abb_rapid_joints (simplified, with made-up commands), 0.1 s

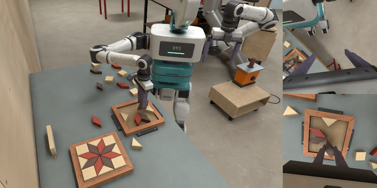R joints 90 42 -80 109 -87 100 125, 427 -174 933, 1 -1 -100, -85 -52 0, 35. L joints 157 43 -114 106 -39 102 -122, 316 198 1171, 0 0 -100, 0 100 0, 128. Torso joints 310. Base. Camera 1266 -131 1657, -79 -5 -62, -9 99 4
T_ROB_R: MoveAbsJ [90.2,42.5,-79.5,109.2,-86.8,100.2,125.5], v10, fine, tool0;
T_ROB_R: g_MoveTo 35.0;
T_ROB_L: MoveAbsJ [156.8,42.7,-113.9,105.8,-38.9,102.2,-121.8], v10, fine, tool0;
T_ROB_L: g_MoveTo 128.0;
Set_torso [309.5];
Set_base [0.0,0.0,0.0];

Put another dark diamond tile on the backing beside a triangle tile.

T_ROB_R: MoveAbsJ [89.9,42.7,-79.9,109.5,-87.2,99.5,125.4], v50, fine, tool0;
T_ROB_R: g_MoveTo 25.0;
T_ROB_L: MoveAbsJ [156.8,42.6,-113.9,105.5,-38.8,102.3,-121.9], v20, fine, tool0;
Set_torso [308.5];
